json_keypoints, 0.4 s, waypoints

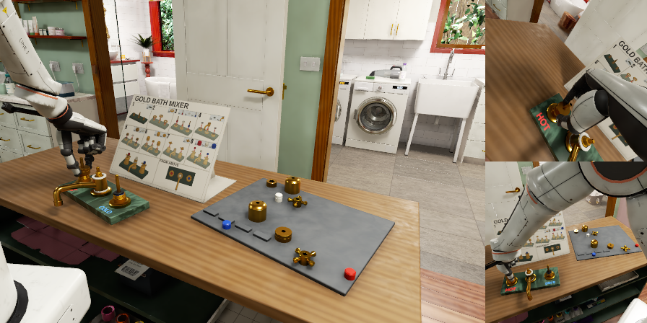R 680 186 83, 1 0 -100, 100 -9 1, 18, tips 22 39 176, 21 93 178, 10 64 89, -15 61 79, -31 60 72. Base. Camera -191 -369 464, 93 6 -36, 8 -100 2
{"arm": {"points": [679.2, 186.4, 203.0, 660.9, 188.2, 82.8, 699.1, 184.7, 83.1], "thumb": [21.7, 38.8, 176.1], "index": [21.4, 93.0, 178.1], "middle": [9.5, 63.8, 89.4], "ring": [-14.7, 60.9, 79.2], "little": [-31.3, 59.8, 71.8]}, "base": [0.0, 0.0, 0.000]}

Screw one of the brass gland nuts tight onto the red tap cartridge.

{"arm": {"points": [679.2, 186.5, 193.0, 668.2, 187.5, 72.9, 691.8, 185.4, 73.0], "thumb": [22.4, 52.3, 173.2], "index": [23.4, 78.7, 173.9], "middle": [9.5, 64.0, 89.5], "ring": [-14.3, 60.6, 79.5], "little": [-30.6, 59.7, 71.8]}, "base": [-0.6, 0.0, 0.000]}
